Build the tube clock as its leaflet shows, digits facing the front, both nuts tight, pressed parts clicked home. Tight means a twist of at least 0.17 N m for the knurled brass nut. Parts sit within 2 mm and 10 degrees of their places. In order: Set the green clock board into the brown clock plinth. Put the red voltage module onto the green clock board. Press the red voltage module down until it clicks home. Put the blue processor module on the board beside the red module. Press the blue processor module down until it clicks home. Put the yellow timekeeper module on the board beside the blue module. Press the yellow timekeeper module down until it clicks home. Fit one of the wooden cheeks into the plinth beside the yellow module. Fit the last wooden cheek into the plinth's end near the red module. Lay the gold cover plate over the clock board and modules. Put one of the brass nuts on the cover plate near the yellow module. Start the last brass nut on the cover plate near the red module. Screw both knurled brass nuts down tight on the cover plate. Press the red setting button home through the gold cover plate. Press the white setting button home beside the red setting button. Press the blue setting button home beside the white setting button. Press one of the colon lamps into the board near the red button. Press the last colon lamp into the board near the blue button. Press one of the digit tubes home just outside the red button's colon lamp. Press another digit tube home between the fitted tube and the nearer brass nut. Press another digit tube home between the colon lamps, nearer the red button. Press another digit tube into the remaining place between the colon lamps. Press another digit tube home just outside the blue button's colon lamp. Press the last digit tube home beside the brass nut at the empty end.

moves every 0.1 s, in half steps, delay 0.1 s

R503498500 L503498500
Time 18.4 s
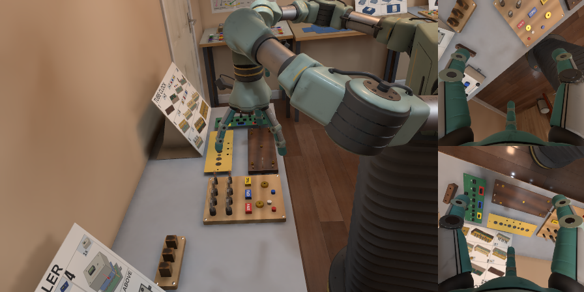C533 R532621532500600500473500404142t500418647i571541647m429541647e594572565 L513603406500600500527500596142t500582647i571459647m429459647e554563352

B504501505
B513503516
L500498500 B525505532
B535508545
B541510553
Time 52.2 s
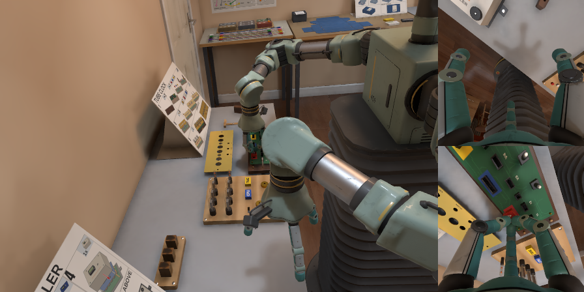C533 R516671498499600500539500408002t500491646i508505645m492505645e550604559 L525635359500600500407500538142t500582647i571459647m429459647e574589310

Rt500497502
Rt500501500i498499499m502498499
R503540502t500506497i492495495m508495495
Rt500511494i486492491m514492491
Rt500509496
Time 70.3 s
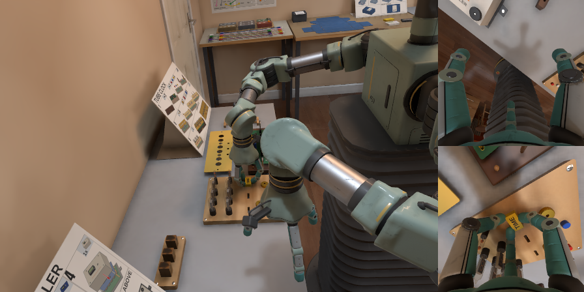C533 R507678462500600500546500411024t500481646i519512646m484508645e533610527 L525636359500600500407500538142t500582647i571459647m429459647e574589310

hold
hold
hold
R503486502i493492497m503502500
R503472502
R503462507
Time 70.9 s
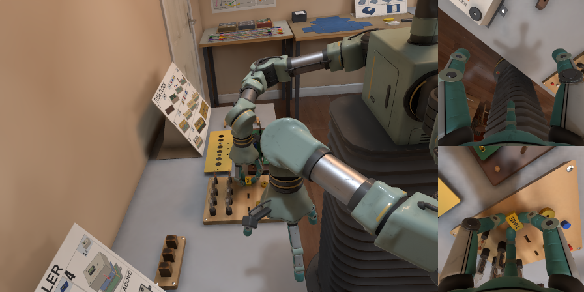C533 R507678462500600500546500411024t500481646i520511647m485509645e533609527 L525636359500600500407500538142t500582647i571459647m429459647e574589310

R504460515
R509460546
R511456580
R515460612
R516466631
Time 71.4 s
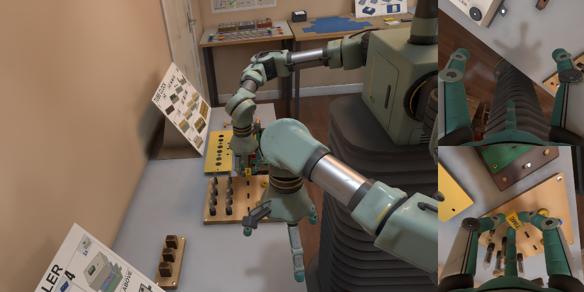C533 R508670470500600500546500411024t500481646i520511647m485509645e536603537 L525636359500600500407500538142t500582647i571459647m429459647e574589310

R519474637i492493495m502503499
R519482640
R519486640
R519490640
R521494641
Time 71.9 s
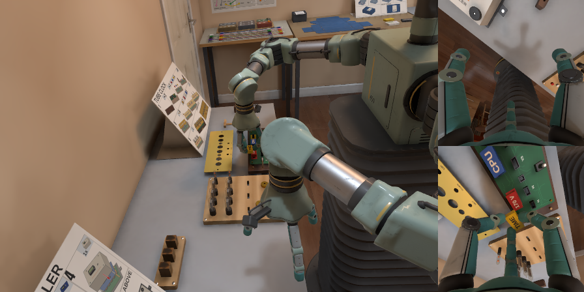C533 R512665498500600500546500411024t500481646i520511646m485510645e550599560 L525636359500600500407500538142t500582647i571459647m429459647e574589310

R521500641
R520508639
R518518629
R513526598
R509530563
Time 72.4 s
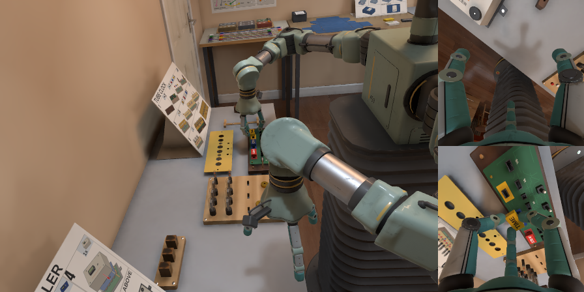C533 R516667526500600500546500411024t500481646i520511646m485510645e568598576 L525636359500600500407500538142t500582647i571459647m429459647e574589310

R505522531i491493496m501501500
hold
hold
R503498500
hold
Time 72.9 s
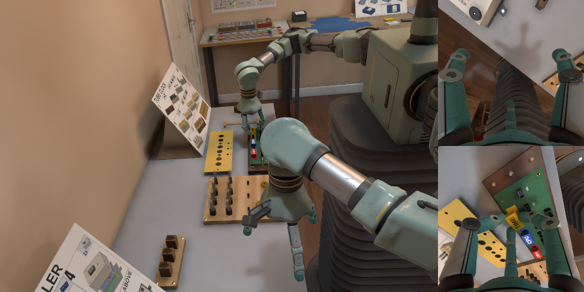C533 R517671532500600500546500411024t500481646i520511646m484509645e570599577 L525636359500600500407500538142t500582647i571459647m429459647e574589310

hold
hold
hold
R501498498
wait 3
R503498500500506500500
R503500500500512500500
R503500500500512500500
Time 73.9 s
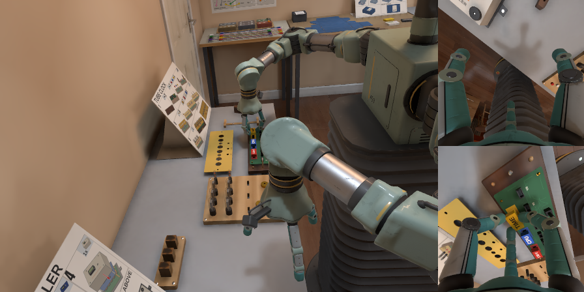C533 R517671532500600500545500410024t500481646i520511646m484509645e570599577 L525636359500600500407500538142t500582647i571459647m429459647e574589310

hold
R502502501
R502506501
R503510500
R503510500
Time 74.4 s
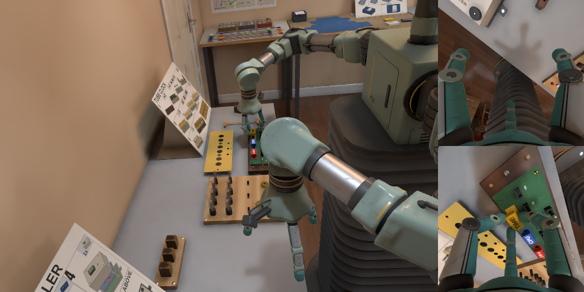C533 R517672532500600500541500409024t500481646i520511646m484509645e570600577 L525636359500600500407500538142t500582647i571459647m429459647e574589310

R503510500
R500506500
R500504500
hold
hold
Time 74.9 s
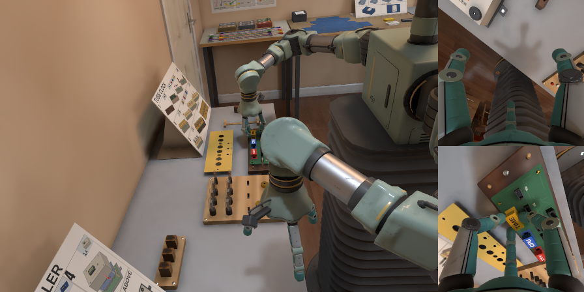C533 R517674532500600500541500409024t500481646i520511646m484509645e570601577 L525636359500600500407500538142t500582647i571459647m429459647e574589310

Rt500502499i496497498m501501500
Rt500501500i500500501m500500501
Rt500498500i501501500m499501500
Rt500497500i502501500m497502500
Rt500497500
Ri501501500
Rt500498500m498501500
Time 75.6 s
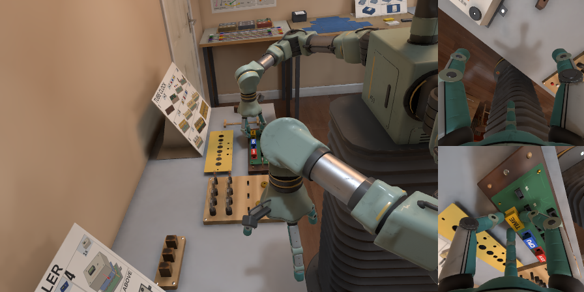C533 R517674532500600500541500409032t500477646i522513646m481511645e569601577 L525636359500600500407500538142t500582647i571459647m429459647e574589310

Rt500498500i499500500m497501501
R504492501i500499500m497502501
R504484501t500498501i500499500
R506476499i501500500m498501501
R507474497
R507478497
R507486497
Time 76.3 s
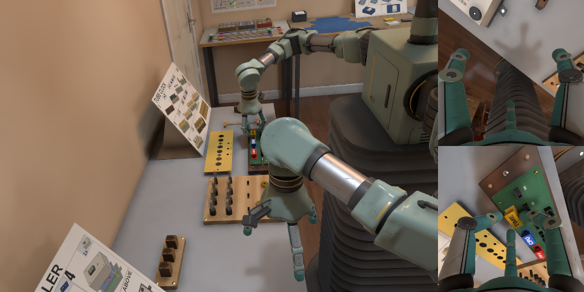C533 R517670532500600500541500409036t500474647i523513646m478513647e570599577 L525636359500600500407500538142t500582647i571459647m429459647e574589310

hold
hold
hold
Rt500509500i493496500m507496500
Rt500512500i490495500m510494500
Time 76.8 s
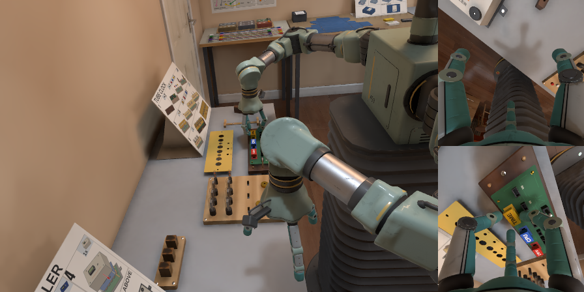C533 R518670531500600500541500409028t500479647i520511647m481511647e570599577 L525636359500600500407500538142t500582647i571459647m429459647e574589310

Rt500513500i490494500m511494500
Rt500506500m505497500
Rt500504500i495497500m505497500
Rt500502499i498499499m503498499
Rt500507497i493496496m508495496
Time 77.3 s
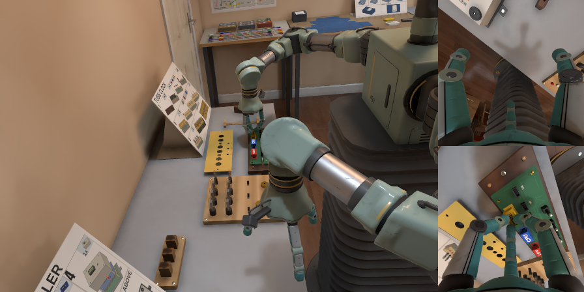C533 R518670531500600500541500409008t500489647i511506647m490506647e570599577 L525636359500600500407500538142t500582647i571459647m429459647e574589310

Rt500501500i498499500m501500500
R502502501t500499501m499501501
R502510501
R502520501
R503524500
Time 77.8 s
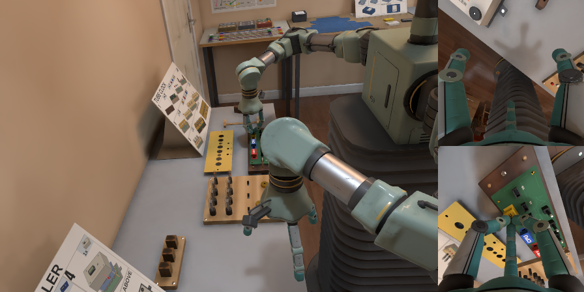C533 R518670532500600500541500409004t500490646i509505646m491505646e570599577 L525635359500600500407500538142t500582647i571459647m429459647e574589310

R503532500t500499500
R503540500
R503542502i500501501
Ri499501500m501500500
R503540502t500505498i493497497m507496497
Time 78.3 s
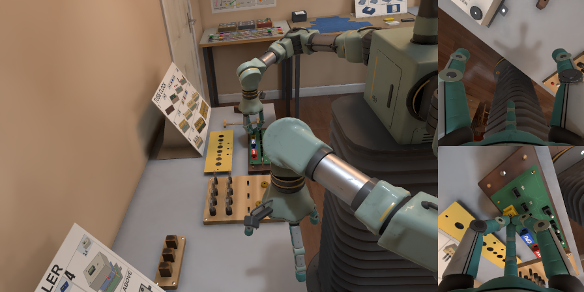C533 R518671531499600500540501408004t500490646i509505645m491505645e570600577 L525636359500600500407499538142t500582647i571459647m429459647e573589310

Rt500509496i487494493m512493493
Rt500510495i486493492m514491492
hold
hold
R507526500m511493493
